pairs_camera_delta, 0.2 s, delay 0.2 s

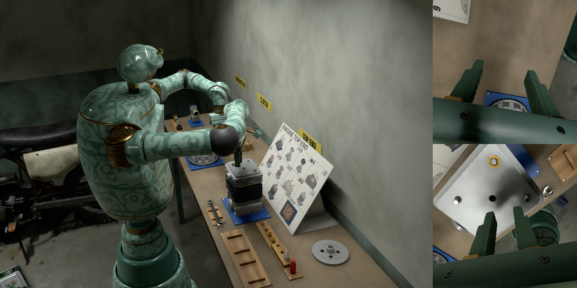R 85 68 1524, 6 89 45, -24 45 -86, 24. L 39 -22 1759, 12 96 26, -96 18 -20, 56. Base. Camera 976, -6 -89 -45

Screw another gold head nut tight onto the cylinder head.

R: position x=+55 y=+42 z=-90 rotation rx=-1.9 ry=-27.1 rz=-13.4 | L: position x=+0 y=+0 z=-1 rotation rx=+0.1 ry=+0.0 rz=+0.0
